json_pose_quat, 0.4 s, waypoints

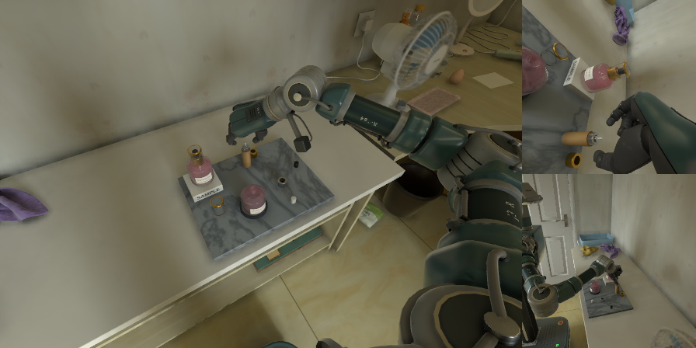R 570 -172 110, 44 -4 -90, 19 98 5, 25, tips 15 19 125, 15 75 125, 6 44 75, -10 40 66, -21 39 60. Camera 124 -33 541, 59 -24 -77, -38 -92 0
{"arm": {"position": [0.570, -0.172, 0.110], "rotation": [0.225, 0.097, 0.970, 0.004], "gripper": 0.025, "thumb": [0.015, 0.019, 0.125], "index": [0.015, 0.075, 0.125], "middle": [0.006, 0.044, 0.075], "ring": [-0.010, 0.040, 0.066], "little": [-0.021, 0.039, 0.060]}}

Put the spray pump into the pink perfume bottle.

{"arm": {"position": [0.572, -0.174, 0.090], "rotation": [0.227, 0.091, 0.970, 0.000], "gripper": 0.016, "thumb": [0.015, 0.027, 0.125], "index": [0.015, 0.070, 0.125], "ring": [-0.010, 0.041, 0.066]}}
